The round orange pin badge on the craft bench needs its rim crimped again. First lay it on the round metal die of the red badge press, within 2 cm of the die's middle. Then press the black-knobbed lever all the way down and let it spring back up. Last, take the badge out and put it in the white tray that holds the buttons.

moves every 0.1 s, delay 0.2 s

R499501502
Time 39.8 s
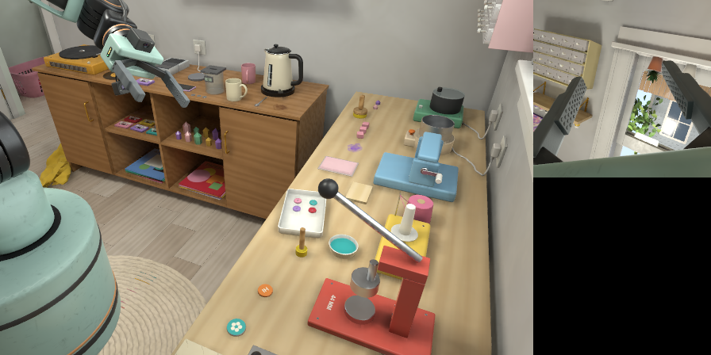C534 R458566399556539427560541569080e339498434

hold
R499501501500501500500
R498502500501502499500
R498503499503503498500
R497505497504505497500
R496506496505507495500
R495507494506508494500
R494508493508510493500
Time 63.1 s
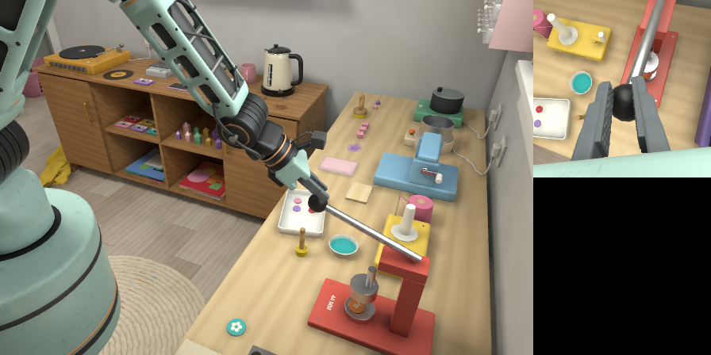C534 R531618403570572499499500400017e428501398

R470536501e515509473
R482557501e539523470
R493568502e555536470
R499572502
R504572499500500499500
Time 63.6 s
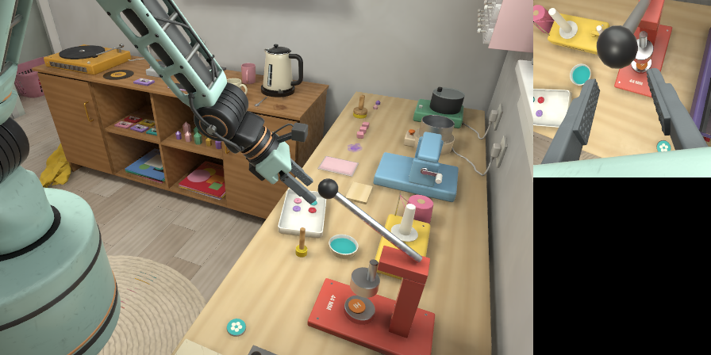C534 R522618402570572499499500400047e424498394

R507572495500500498500
R512570491500500497500
R516569486500500496500e551566468
R521566482500500495500e545567465
R524564480500500494500
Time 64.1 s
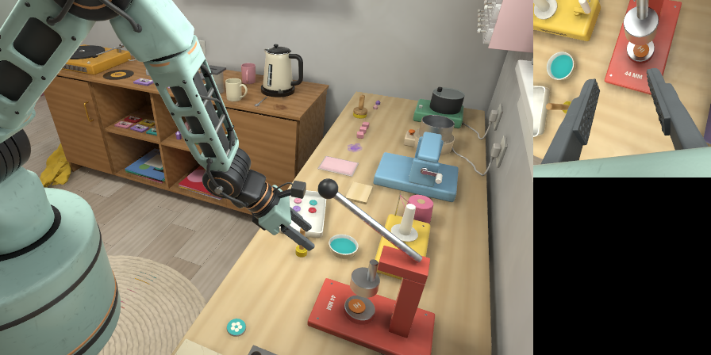C534 R524648400571571499499500400047e448518386

R527560482500500494500
R528555486500500495500
R525544492500500496500
R519532496
R511518499
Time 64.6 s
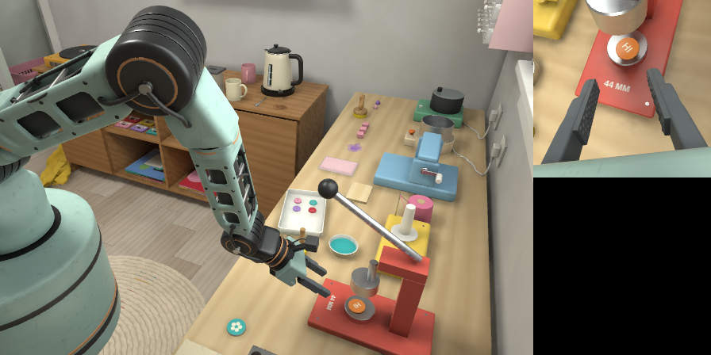C534 R534673393575566499499500400047e464544376

hold
hold
hold
hold
R508502502
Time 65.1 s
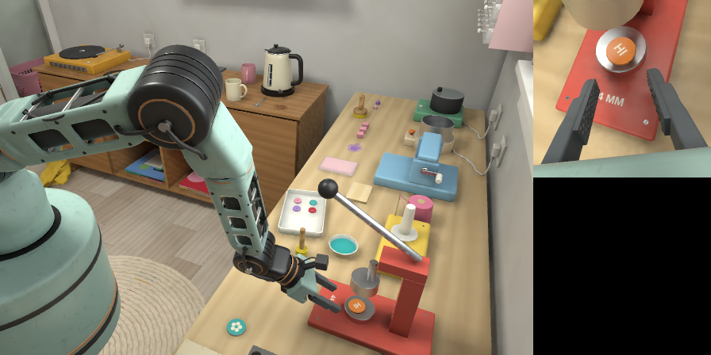C534 R539682391577564499499500400047e467553375

R517503502e503511496
R528505501e505517497
R533507501
R529508501
R521510501
R512511501
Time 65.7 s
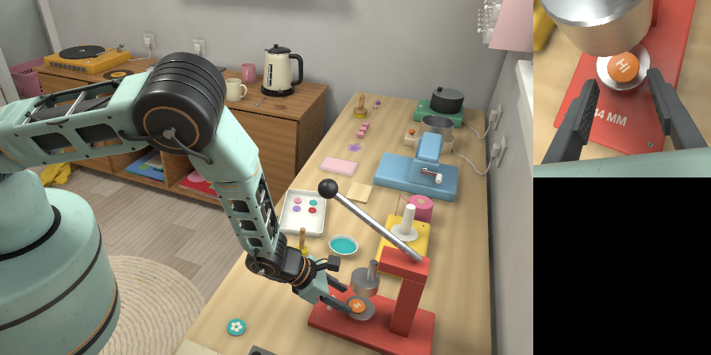C534 R547683391577564499499500400047e469556376

R506510501
R502508502
hold
hold
R500502501500500500460
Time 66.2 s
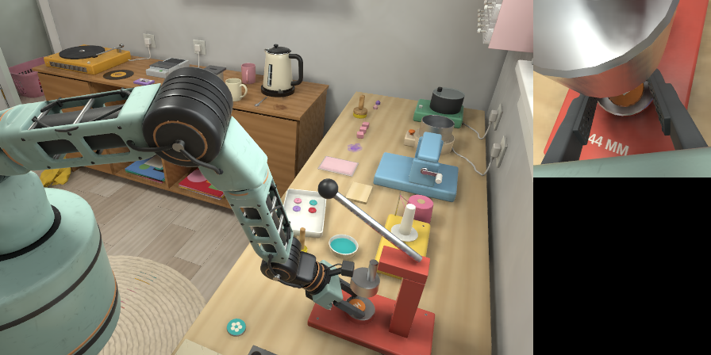C534 R553687391577564499499500400047e470561377

R500502501500500500460
R500502501500500500490
R500502501500500500490
R500501501500500500460
R500500501500500500490
R500500502500500500490
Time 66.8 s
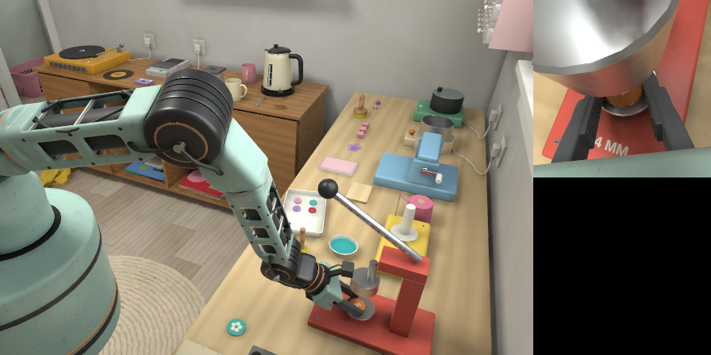C534 R553687391577564499499500400037e470562377

R500500502500500500490
hold
R499501501
R499501501
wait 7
R500500501
hold
hold
R496493501
R490486501
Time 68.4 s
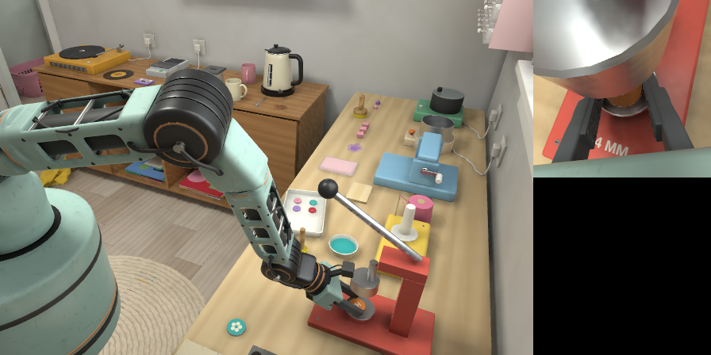C534 R553687391577564499499500400036e470562377

R475481501
R461482504500500501500
R453485515500499502500e491476497
R453489530499498503500e494480507
R458493545499498503500
